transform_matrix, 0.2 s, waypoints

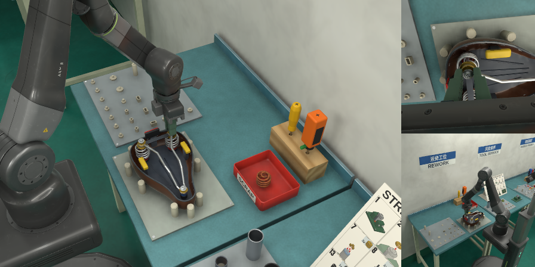R 458 97 118, 0 0 -100, 0 -100 0, 16. Base. Camera 145 -737 1002, 31 63 -72, 89 -45 -1
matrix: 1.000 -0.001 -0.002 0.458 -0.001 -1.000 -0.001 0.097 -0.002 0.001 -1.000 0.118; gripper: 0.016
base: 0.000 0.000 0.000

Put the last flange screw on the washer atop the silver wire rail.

matrix: 1.000 -0.002 -0.004 0.458 -0.002 -1.000 0.002 0.097 -0.004 -0.002 -1.000 0.118; gripper: 0.028
base: 0.000 0.000 -0.001
